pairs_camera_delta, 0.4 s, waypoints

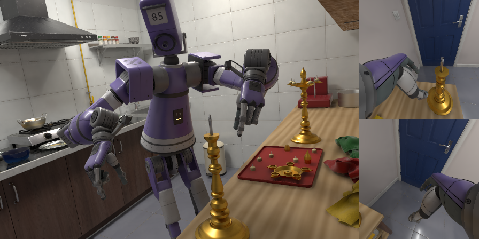R -189 195 787, 44 90 3, -45 25 -86, 52, tips 15 1 124, 15 93 125, 7 43 75, -10 40 66. L 163 24 759, -24 95 20, 7 -19 98, 38, tips 16 -10 124, 15 -84 126, 6 -43 74, -10 -41 66. Base. Camera 505, -12 -97 -19

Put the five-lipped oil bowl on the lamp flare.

R: position x=+89 y=+25 z=+23 rotation rx=-1.1 ry=+6.9 rz=-3.9 grip=-1 thumb thumb_x=+0 thumb_y=+1 thumb_z=+1 index index_x=+0 index_y=+0 index_z=+0 middle middle_x=+0 middle_y=+0 middle_z=+0 ring ring_x=+0 ring_y=+0 ring_z=+0 | L: position x=+90 y=+51 z=+62 rotation rx=-0.6 ry=-13.5 rz=+1.5 grip=+10 thumb thumb_x=+0 thumb_y=+9 thumb_z=+0 index index_x=+0 index_y=-9 index_z=+0 middle middle_x=+0 middle_y=+0 middle_z=+0 ring ring_x=+0 ring_y=+0 ring_z=+0 | base forward=+0 left=+0 turn_left=+0.0
